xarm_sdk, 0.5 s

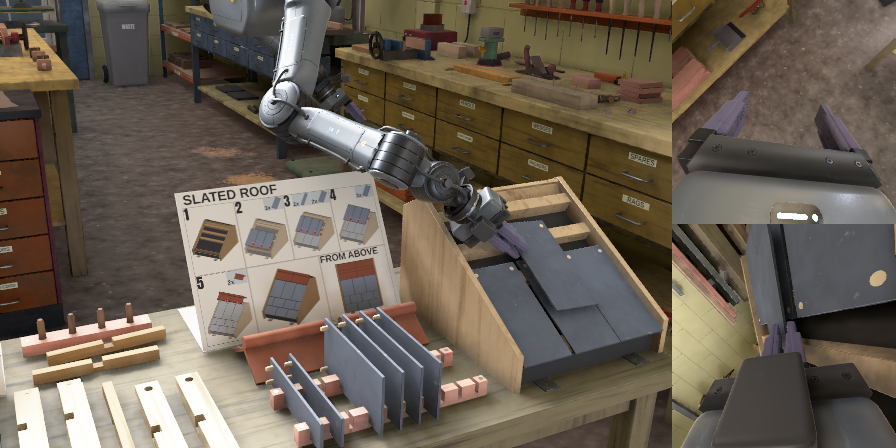R 218 -729 172, 77 -17 -62, -51 43 -75, 10. L 428 382 140, 55 -38 -74, -75 -61 -25, 94. Base. Camera -598 -1732 671, 39 85 -35, 91 -41 1
right.set_servo_cartesian([218.0, -729.1, 172.3, -129.8, 14.0, -113.6])
right.set_gripper_position(95)
left.set_servo_cartesian([427.8, 382.1, 140.0, -161.5, -38.3, -62.9])
left.set_gripper_position(850)
base.move(0.0, 0.0, 0.0)

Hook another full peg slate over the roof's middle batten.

right.set_servo_cartesian([216.2, -729.4, 173.4, -134.8, 11.4, -111.9])
right.set_gripper_position(140)
left.set_servo_cartesian([427.8, 382.2, 140.1, -161.5, -38.2, -62.9])
base.move(-0.1, 0.0, 0.0)
